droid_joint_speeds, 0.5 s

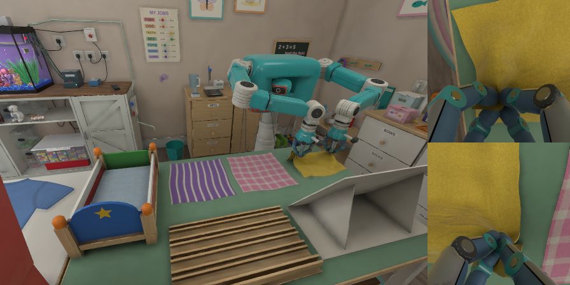R joints 79 35 -77 90 -97 82 26, 472 -99 62, -1 0 -100, -71 -70 0, 3, tips 0 -7 125, 2 0 126, 0 10 123, -6 0 122. L joints 79 30 -76 86 -98 83 25, 473 71 58, -1 0 -100, 70 -71 -1, 3, tips 0 10 121, 10 0 120, 0 -7 119, -8 0 120. Torso joints 393. Base. Camera 1100 -691 546, -84 23 -50, 25 97 3

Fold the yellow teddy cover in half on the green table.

[0.09, 0.11, 0.08, 0.23, 0.10, 0.11, 0.12, 1.00, 0.000, 0.000, 0.000, 0.000, 0.000, 0.000, 0.000, 0.000, 0.000, 0.000, 0.000, 0.000, 0.10, 0.09, 0.07, 0.23, 0.09, 0.12, 0.16, 1.00, 0.000, 0.000, 0.000, 0.000, 0.000, 0.000, 0.000, 0.000, 0.000, 0.000, 0.000, 0.000, 0.000, 0.000, 0.000, 0.000]
